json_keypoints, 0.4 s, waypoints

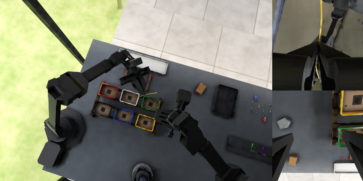R 289 -9 1021, 3 -6 -100, -7 100 -6, 66. L 365 140 987, -66 -75 -1, 74 -64 -20, 0. Camera 230 131 1697, 18 6 -98, 37 -93 1
{"right": {"points": [285.1, -2.2, 1141.2, 292.1, -52.1, 1024.1, 285.9, 33.5, 1018.8]}, "left": {"points": [443.7, 230.5, 988.8, 372.3, 133.7, 985.4, 357.5, 146.5, 989.4]}}

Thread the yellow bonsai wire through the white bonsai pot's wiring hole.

{"right": {"points": [285.2, -2.0, 1141.1, 292.2, -51.8, 1023.9, 286.1, 33.8, 1018.7]}, "left": {"points": [432.3, 243.9, 969.4, 362.6, 146.5, 957.5, 347.3, 159.1, 960.3]}}
